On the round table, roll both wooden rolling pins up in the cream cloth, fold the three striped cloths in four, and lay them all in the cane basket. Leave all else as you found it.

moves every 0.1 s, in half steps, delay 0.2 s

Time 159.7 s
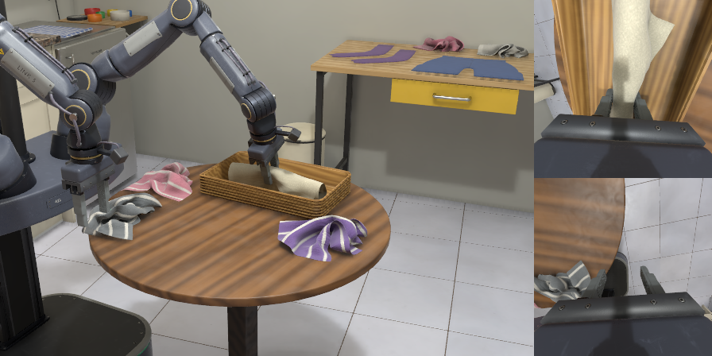C523 R409652556500600500459500409061e352539560 L503671654515595527454531417034e449567681

L493502490492500503500
L492500489491500504500
L492502486489500506500
L491502484489500506500
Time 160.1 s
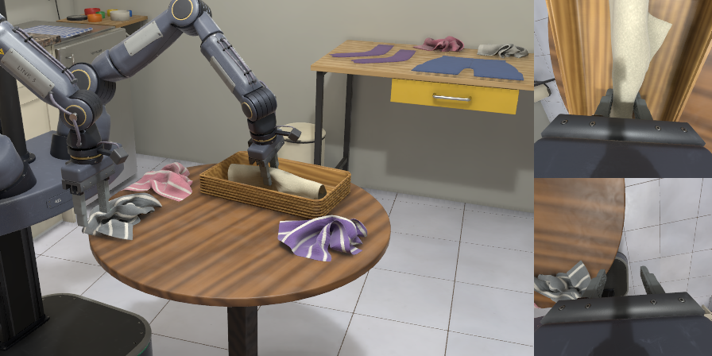C523 R409652556500600500459500409061e352539560 L502671653513596523453526416034e449567682

L490504483488500507500
L490502483488500507500
L491502484488500507500
L490502483488500507500
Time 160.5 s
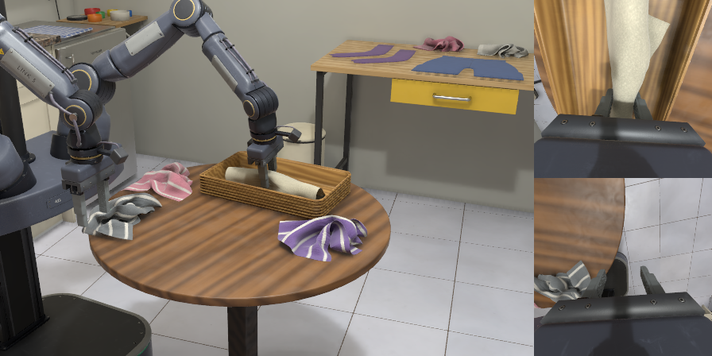C523 R409652556500600500459500409061e352539560 L501672650508599515452517414034e450568684

L490504483488500507500
L490502483488502507500
L492502486489502506500
L493502490491500504500
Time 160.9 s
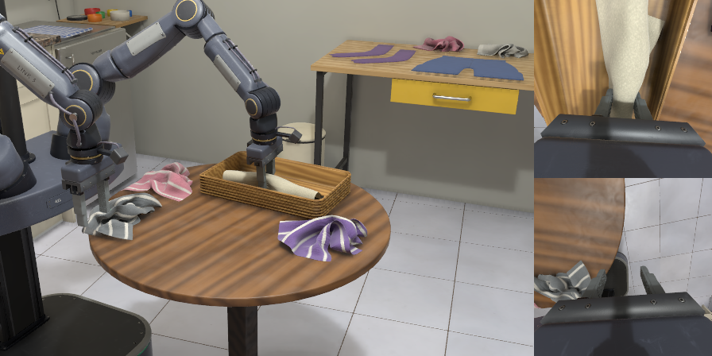C523 R409652556500600500459500409061e352539560 L499673646504600506451507413034e451569687

L493500490492500503500
L492500493494500502500
hold
hold
